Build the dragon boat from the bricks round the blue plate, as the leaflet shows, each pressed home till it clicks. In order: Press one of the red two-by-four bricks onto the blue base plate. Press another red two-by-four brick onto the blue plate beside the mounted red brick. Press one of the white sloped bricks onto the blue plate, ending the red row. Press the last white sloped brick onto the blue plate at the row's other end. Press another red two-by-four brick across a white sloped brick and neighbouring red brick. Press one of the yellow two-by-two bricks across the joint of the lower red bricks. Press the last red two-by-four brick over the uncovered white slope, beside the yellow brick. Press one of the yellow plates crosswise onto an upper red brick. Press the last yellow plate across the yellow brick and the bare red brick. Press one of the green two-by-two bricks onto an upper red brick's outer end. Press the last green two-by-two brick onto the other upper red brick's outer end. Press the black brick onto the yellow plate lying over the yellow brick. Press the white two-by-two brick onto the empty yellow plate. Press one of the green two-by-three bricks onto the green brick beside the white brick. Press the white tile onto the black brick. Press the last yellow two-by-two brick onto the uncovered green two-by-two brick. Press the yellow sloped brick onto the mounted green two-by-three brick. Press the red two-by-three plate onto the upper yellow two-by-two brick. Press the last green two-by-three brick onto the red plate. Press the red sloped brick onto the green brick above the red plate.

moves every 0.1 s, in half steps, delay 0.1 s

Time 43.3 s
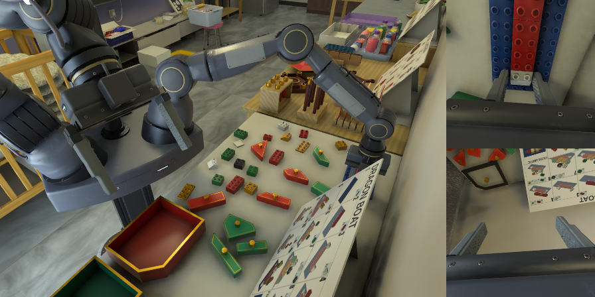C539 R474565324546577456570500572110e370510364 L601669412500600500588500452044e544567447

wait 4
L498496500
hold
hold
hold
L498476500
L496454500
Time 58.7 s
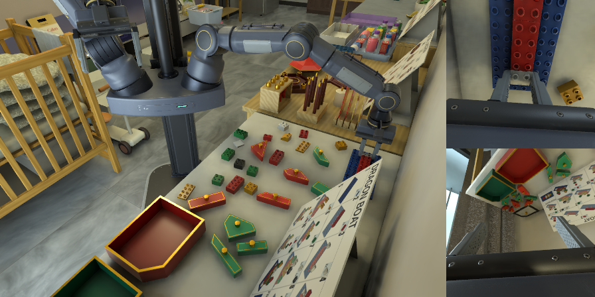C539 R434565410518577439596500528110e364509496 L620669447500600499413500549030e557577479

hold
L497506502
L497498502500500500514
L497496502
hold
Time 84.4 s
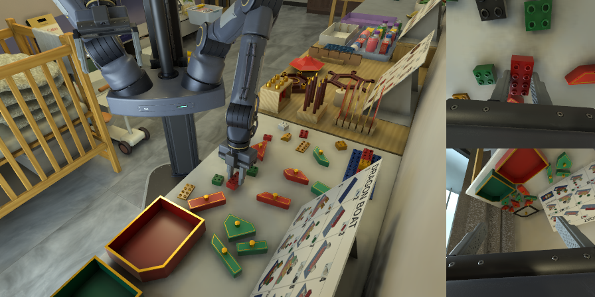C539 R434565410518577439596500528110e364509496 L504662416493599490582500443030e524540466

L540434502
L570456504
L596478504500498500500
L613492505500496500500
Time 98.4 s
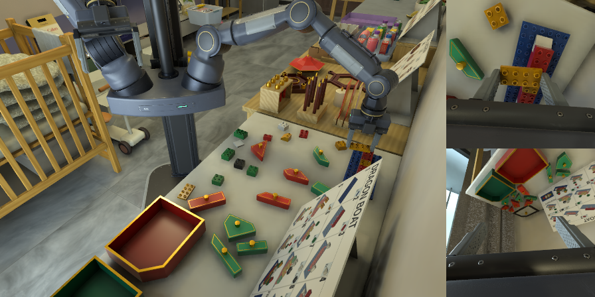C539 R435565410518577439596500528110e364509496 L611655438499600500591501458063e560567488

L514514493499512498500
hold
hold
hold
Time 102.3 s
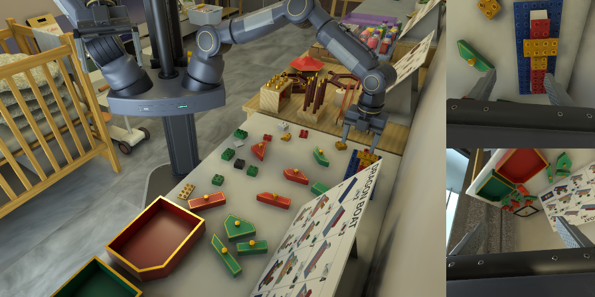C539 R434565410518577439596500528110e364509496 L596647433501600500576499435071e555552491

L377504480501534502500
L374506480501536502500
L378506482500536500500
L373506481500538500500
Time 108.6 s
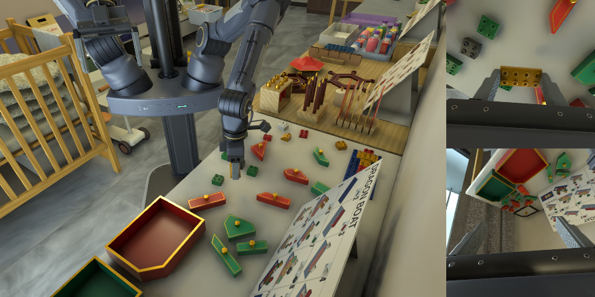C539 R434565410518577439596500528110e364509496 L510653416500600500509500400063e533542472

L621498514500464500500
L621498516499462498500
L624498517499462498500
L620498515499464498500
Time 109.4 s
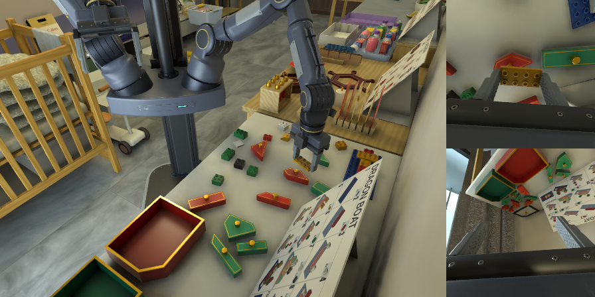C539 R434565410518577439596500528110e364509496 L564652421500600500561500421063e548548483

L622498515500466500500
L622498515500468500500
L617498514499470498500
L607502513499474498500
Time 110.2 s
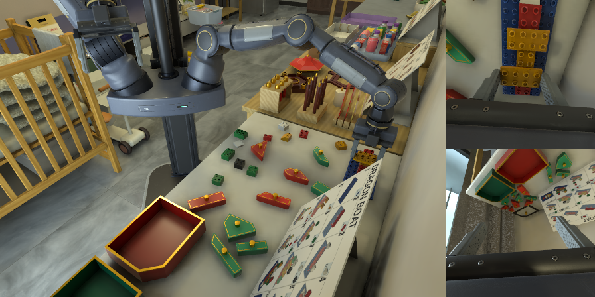C539 R435565410518577439596500528110e364510496 L608656426500600500587501450063e557574480

hold
L498496501
hold
L498498501
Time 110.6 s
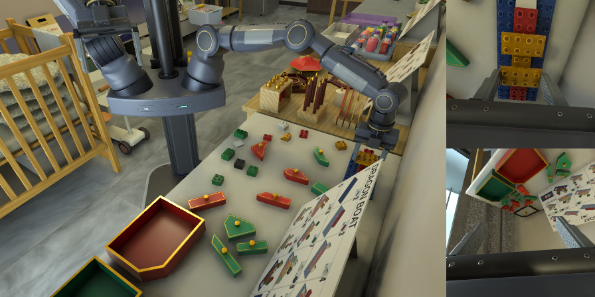C539 R434565410518577439596500528110e364509496 L609657426500600500587500451063e557574480

L498504501
L498510501
L498510501
L497506502
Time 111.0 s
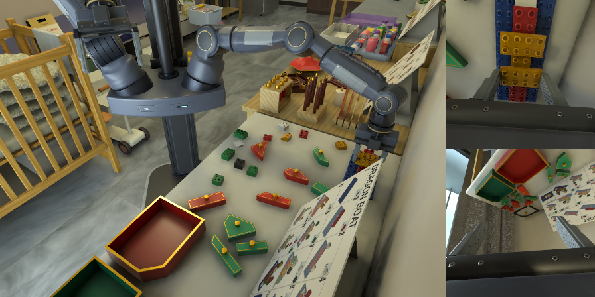C539 R434565410518577439596500528110e364510496 L609659425500600500587500451063e557576480

L497502502
L499502503
L499502503
L497504502
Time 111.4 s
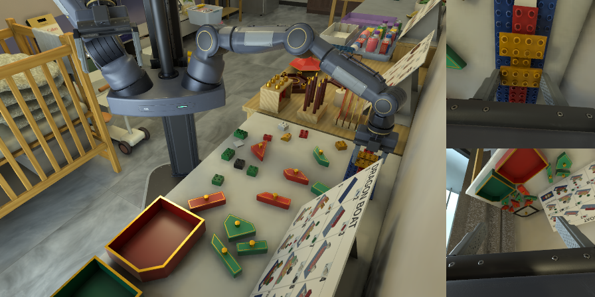C539 R434565410518577439596500528110e364509496 L609659426500600500587500451063e557577480

L497510502
L497516502
L497522502
L497526502
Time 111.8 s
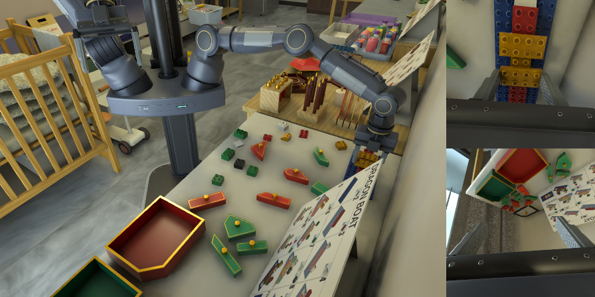C539 R434565410518577439596500528110e364509496 L609659426501600500587500451063e557577479

hold
hold
hold
L497512502
L497500502
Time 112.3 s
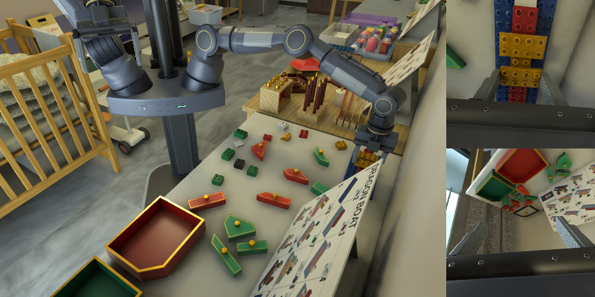C539 R434565410518577439596500528110e364510496 L609659426500600500587500451063e557577479

L497490502
L497484502
hold
hold
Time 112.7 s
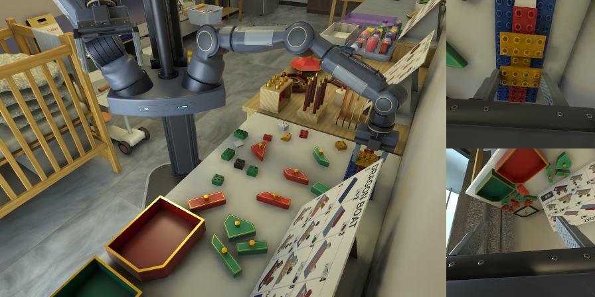C539 R434565410518577439596500528110e364510496 L609658426500600500587500451063e557575480

hold
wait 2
L497496502
hold
L497496502
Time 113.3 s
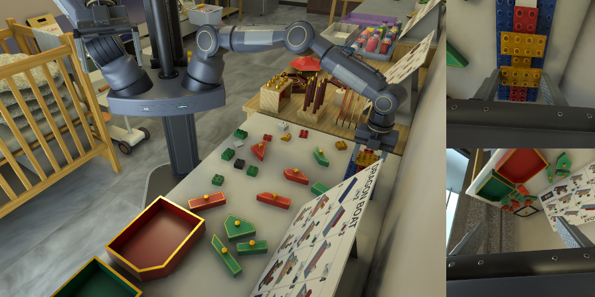C539 R434565410518577439596500528110e364510496 L609658426500600500587500451063e557575480

hold
hold
L498500501
L498502501
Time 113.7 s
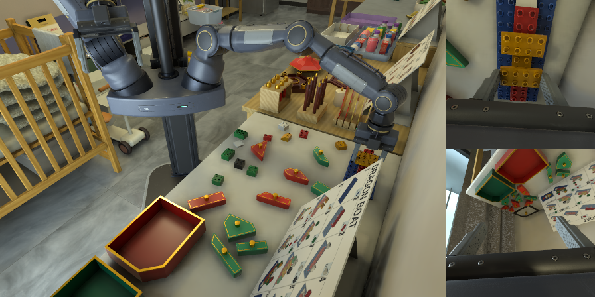C539 R434565410518577439596500528110e364509496 L609658426500600500587500451063e557575480

L497504502
L497504502
L499504503
L498502501
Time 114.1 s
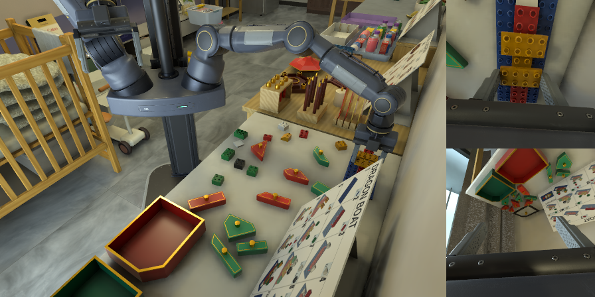C539 R434565410518577439596500528110e364510496 L609659426500600500587500451063e557576480

L497502502
L497504502
L498510501
L498518501
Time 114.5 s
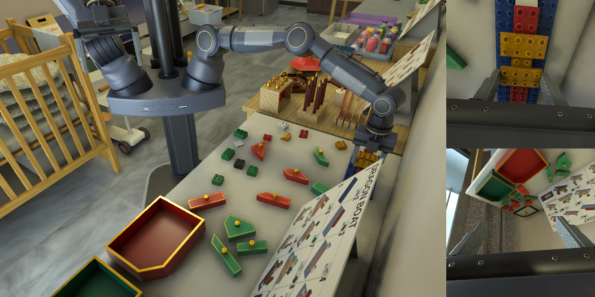C539 R434565410518577439596500528110e364509496 L609660426500600500587500451063e557576480

L498524501
L498524501
hold
hold
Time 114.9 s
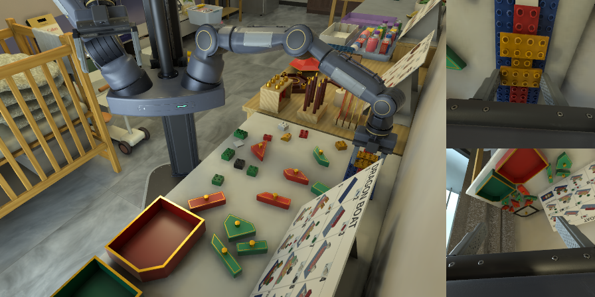C539 R434565410518577439596500528110e364509496 L609661426500600500587500451063e557578479

hold
L498512501
L498500501500500500513
L498496501
hold
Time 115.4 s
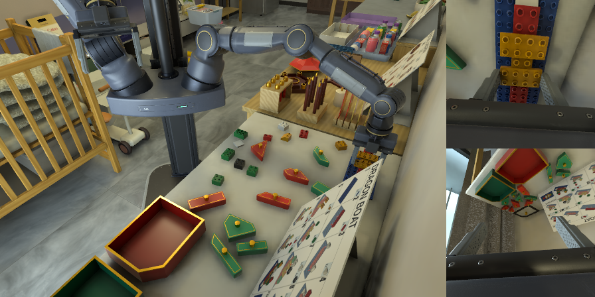C539 R435565409518577439596500528110e364510496 L609661425500600500587500451069e557577480

L498496504
hold
hold
hold
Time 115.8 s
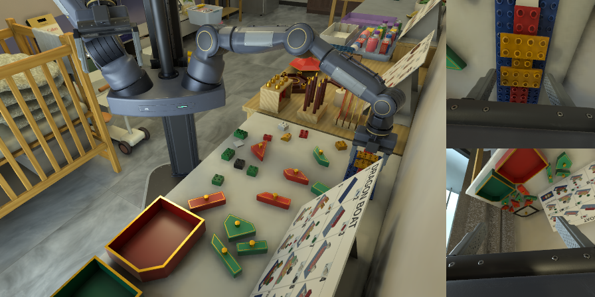C539 R434565410518577439596500528110e364510496 L609660426500600500587500451076e557576480

L498472501
L494448502
L481436503
L462438504500498500463
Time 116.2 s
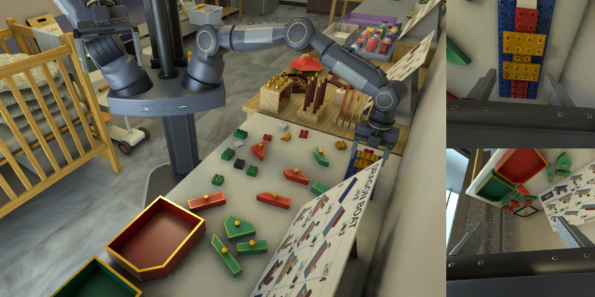C539 R434565410518577439596500528110e364509496 L607652426500600500587500451076e557569481

L431460507
L400486508500498500500e483418528
L381502511500496500500
L372508512
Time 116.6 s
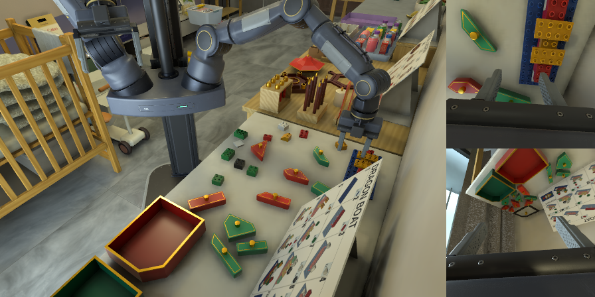C539 R434565410518577439596500528110e364509496 L588647427501600500588499453044e553551487

L367510513501496502500
L363510514501496502500
L365508512501496502500
L365508512499496503500
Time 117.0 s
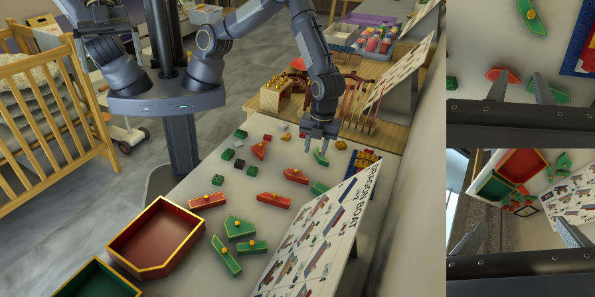C539 R434565410518577439596500528110e364509496 L560650430501600500590500456039e544539487

L370510514500496500500
L369510512500496500500
L378508511
L392506511501498502500
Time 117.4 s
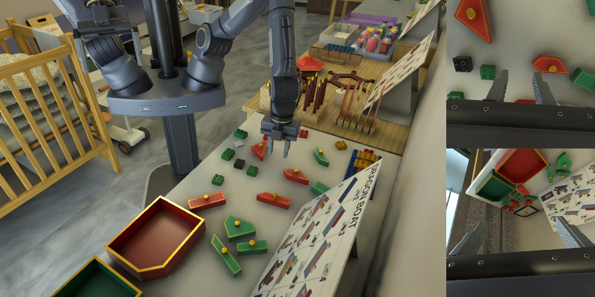C539 R434565410518577439596500528110e364509496 L532652432501600500591499458039e534533482

L420504509
L447504506
L472502504
L489500502498498501500
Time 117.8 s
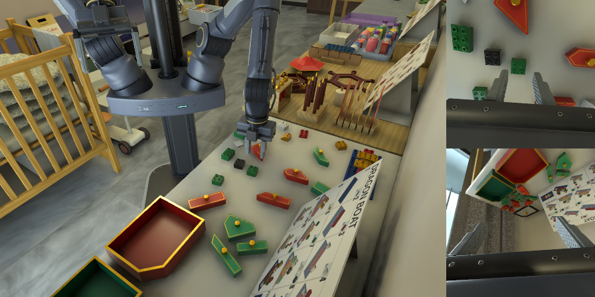C539 R434565410518577439596500528110e364509496 L519653434500600500591500458039e529531479

hold
L501498502500500500500
hold
L498500501500500500497
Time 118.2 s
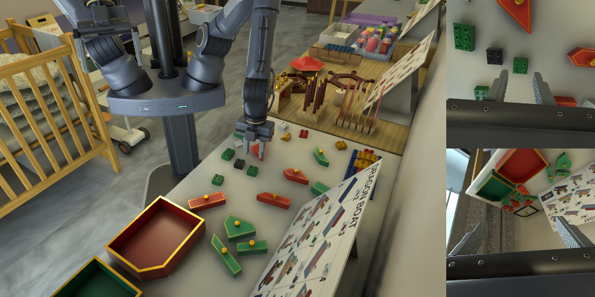C539 R434565410518577439596500528110e364509496 L519653434500600500591500459039e529531479

L495514496
L495530492
L496538491e507530471
L498542494
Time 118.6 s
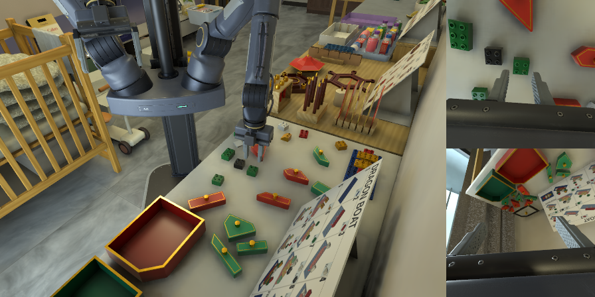C539 R434565410518577439596500528110e364509496 L519659432500600500591500459036e530535475

L499544498
L498542501
L499534503
L498528501
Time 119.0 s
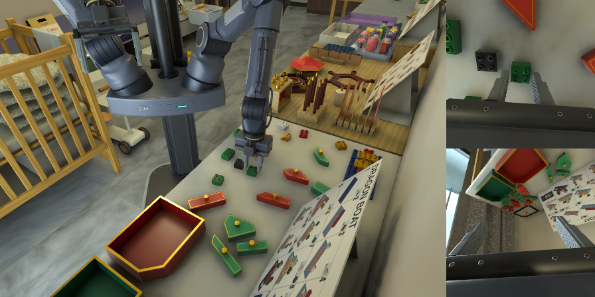C539 R434565410518577439596500528110e364509496 L519668432500600500591500459036e530541469

L498514501
hold
L499498503
L499498503500502500464
hold
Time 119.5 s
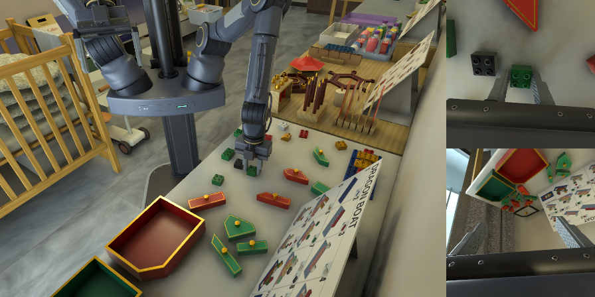C539 R434565410518577439596500528110e364509496 L519670432500600500591500459036e530543468

L498498501500500500500
hold
hold
hold
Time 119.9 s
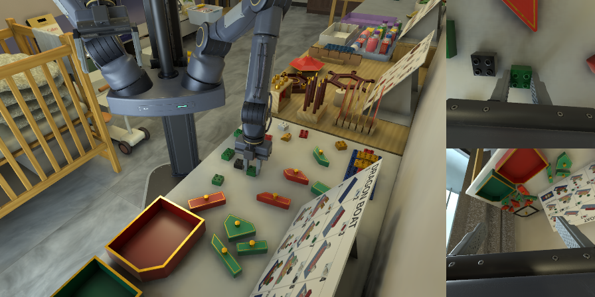C539 R434565410518577439596500528110e364509496 L518670432500600500591500459030e530543468

L498474501
L501448502
L507428503
L520422506500502500500
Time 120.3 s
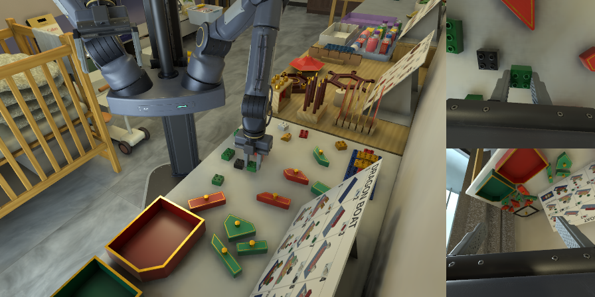C539 R434565410518577439596500528110e364509496 L519660432500600500591500459030e530536474

L556438509
L590460513500502500500
L615482515500502500500
L625494516500504500500
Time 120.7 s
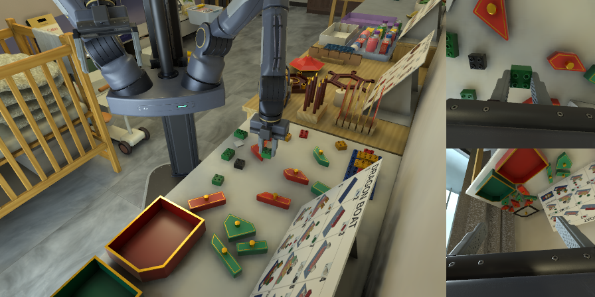C539 R434565410518577439596500528110e364509496 L537651434500600500590500457030e537533485

L631498517
L631498517500504500500
L629498518
L631496517499504498500
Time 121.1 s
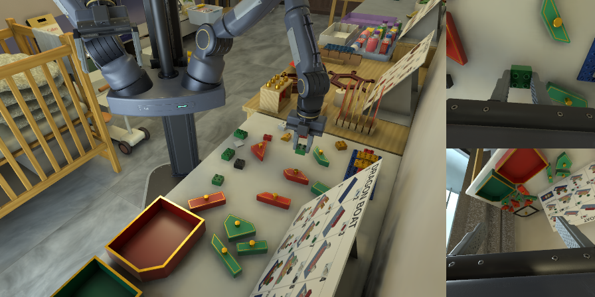C539 R434565410518577439596500528110e364509496 L566651437499600500589501455030e547539491

L629496518
L632496519499504498500e543554515
L628498516e542562509
L626498517501502497500e539570501
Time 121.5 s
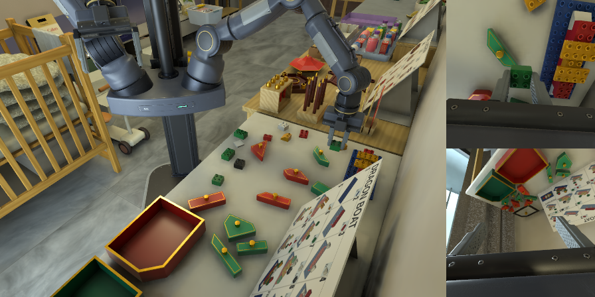C539 R434565410518577439596500528110e364509496 L594651440499600500588501452030e556550494

L618500516501502497500
L603506514499502498500
L570516509
L539522505
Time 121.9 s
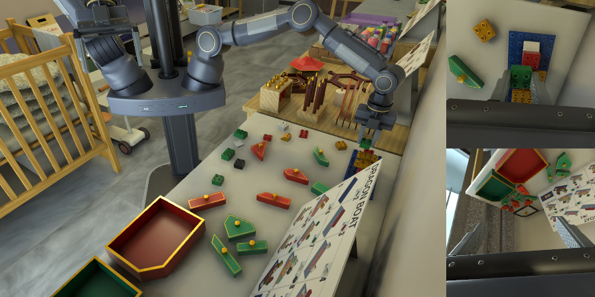C539 R435565410518577439596500528110e364509496 L616653443499600500587501451030e562567492

L514514503
hold
hold
hold
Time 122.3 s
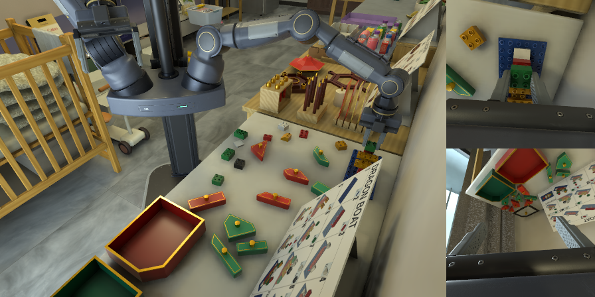C539 R434565410518577439596500528110e364509496 L618655443500600500587500451030e562569492

L499498498
L499500498
L498504501
L499508503
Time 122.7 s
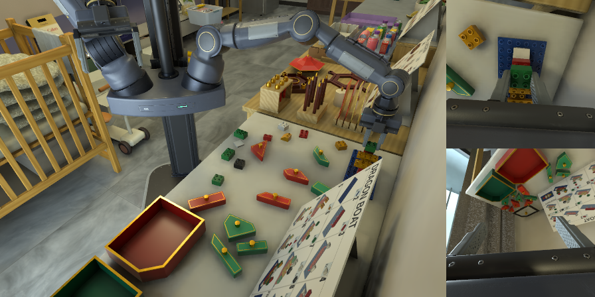C539 R434565410518577439596500528110e364509496 L619656443500600500587500451030e562570491

L499508503
L498506501
hold
L496498501
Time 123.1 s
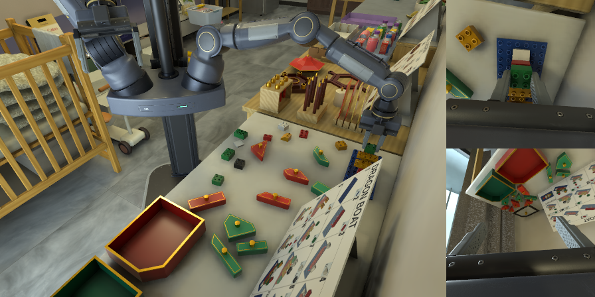C539 R434565410518577439596500528110e364509496 L619657443500600500587500451030e563572491

L496498501
L498500501
L498502501
L498504501
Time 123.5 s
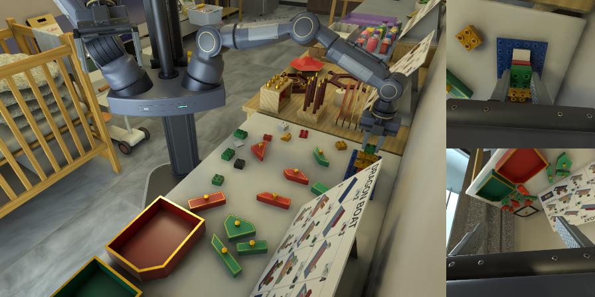C539 R434565410518577439596500528110e364509496 L619658443500600500587500451030e563572491

L498508501
L498514501
L498518501
L498520501
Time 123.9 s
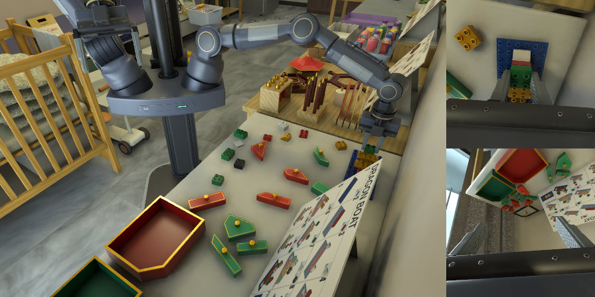C539 R434565410518577439596500528110e364509496 L619659443500600500587500451030e563573491

hold
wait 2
L498508501
L498498501500500500514
L497496502
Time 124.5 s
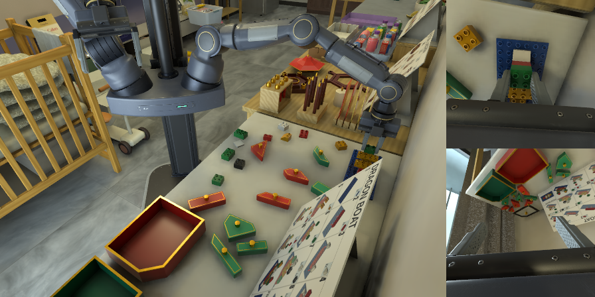C539 R434565410518577439596500528110e364510496 L619659443500600500587500451030e563573491

hold
hold
hold
hold
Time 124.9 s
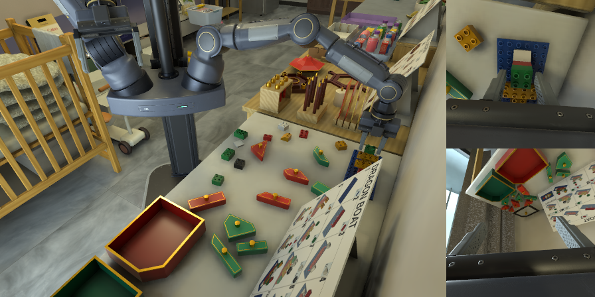C539 R434565410518577439596500528110e364510496 L618659443500600500587500451044e563572491

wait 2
L498476501
L496452501500502500500
L482434498498508501500
L463434495498516501495
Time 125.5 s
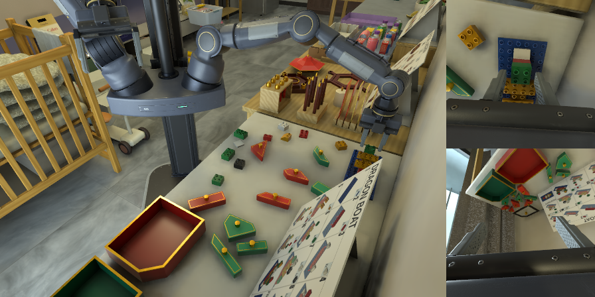C539 R434565410518577439596500528110e364509496 L618652443500600500587500450044e562566492

L435456488498524501500
L405484483497530502500
L384500480495534503500
L374504480496540505500
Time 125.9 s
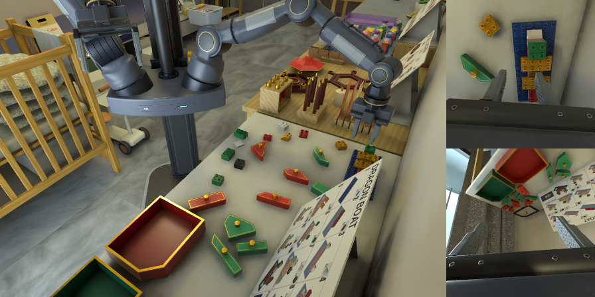C539 R434565410518577439596500528110e364509496 L602645440499600498575500434039e557551496

L373506478496542505500
L370508478496544505500
L371506479497544507500e486480497
L369506479497546507500
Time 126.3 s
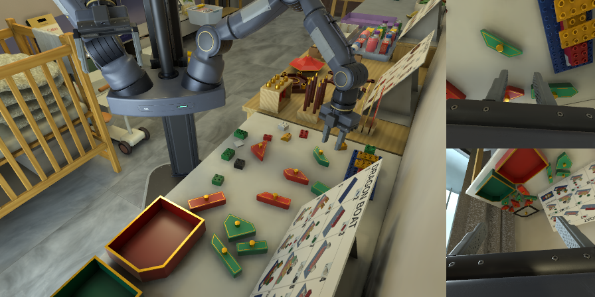C539 R434565410518577439596500528110e364509496 L574647435494600496551500414039e552543496

L371506479497546507500
L373506478498544508500
L371508479500544507500
L370508480500546507500
